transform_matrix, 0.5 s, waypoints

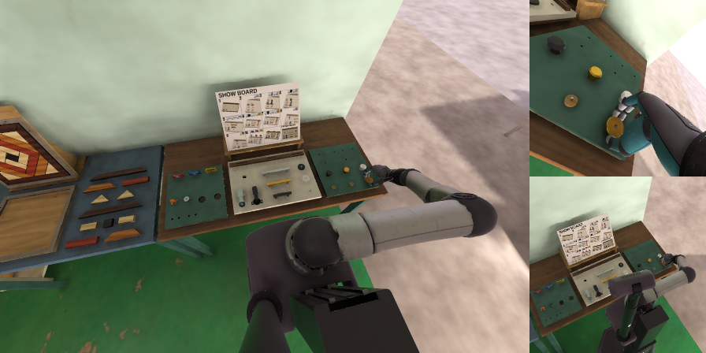R 357 -507 896, 0 0 -100, 100 0 0, 36, tips 15 20 124, 23 71 125, 6 72 125, -10 40 64, -21 39 58. Base. Head -12 60. Camera 6 137 1753, 49 -10 -87, -20 -98 0
matrix: -0.002 1.000 0.002 0.357 1.000 0.002 0.000 -0.507 0.000 0.002 -1.000 0.896; gripper: 0.036; thumb: 0.015 0.020 0.124; index: 0.023 0.071 0.125; middle: 0.006 0.072 0.125; ring: -0.010 0.040 0.064; little: -0.021 0.039 0.058
base: 0.000 0.000 0.000
head: -0.201 1.049

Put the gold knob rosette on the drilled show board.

matrix: -0.002 1.000 0.002 0.357 1.000 0.002 0.000 -0.501 0.000 0.002 -1.000 0.930; gripper: 0.020; thumb: 0.016 0.032 0.122; index: 0.023 0.064 0.124; middle: 0.006 0.065 0.123; ring: -0.010 0.040 0.059; little: -0.020 0.040 0.054
